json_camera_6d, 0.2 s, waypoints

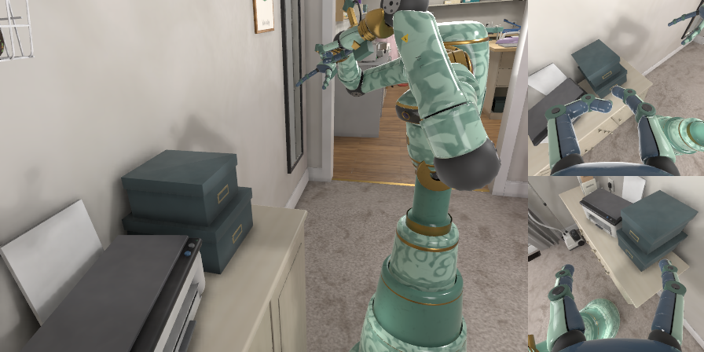R 128 -247 976, -60 76 -26, -64 -25 73, 83, tips 0 -49 96, 0 49 97. L 116 -216 669, -52 21 83, 83 -10 55, 0, tips 0 1 96, 0 -8 73. Camera 614, -6 -91 -40
{"right": {"position": [0.128, -0.247, 0.976], "rotation": [-0.488, -0.597, -0.636, -0.637, -0.254, 0.728], "gripper": 0.083, "thumb": [0.000, -0.049, 0.096], "index": [0.000, 0.049, 0.097]}, "left": {"position": [0.116, -0.216, 0.669], "rotation": [-0.201, -0.972, 0.124, 0.831, -0.102, 0.546], "gripper": 0.000, "thumb": [0.000, 0.001, 0.096], "index": [0.000, -0.008, 0.073]}}

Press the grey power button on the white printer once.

{"right": {"position": [0.128, -0.247, 0.976], "rotation": [-0.488, -0.598, -0.636, -0.637, -0.254, 0.728], "gripper": 0.083, "thumb": [0.000, -0.049, 0.096], "index": [0.000, 0.049, 0.097]}, "left": {"position": [0.112, -0.210, 0.673], "rotation": [-0.200, -0.972, 0.124, 0.831, -0.101, 0.547], "gripper": 0.000, "thumb": [0.000, 0.001, 0.096], "index": [0.000, -0.008, 0.072]}}
